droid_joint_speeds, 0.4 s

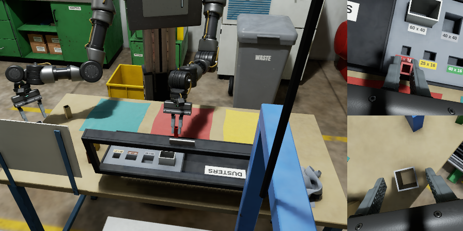R joints 28 13 81 87 -3 -112 -104, 357 -638 97, 37 21 -91, 48 -88 0, 67. L joints 28 -11 -34 77 -3 -82 19, 593 -47 117, 40 -15 -91, -35 -94 0, 15. Torso joints 936. Base. Camera 1501 -243 884, -79 16 -60, 20 98 0

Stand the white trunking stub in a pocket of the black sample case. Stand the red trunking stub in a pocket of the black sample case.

[-0.01, -0.01, 0.00, -0.03, -0.01, 0.05, -0.01, 0.42, 0.03, -0.02, 0.01, -0.07, 0.00, 0.03, -0.01, 0.89, 0.000, 0.000, 0.000, 0.000]
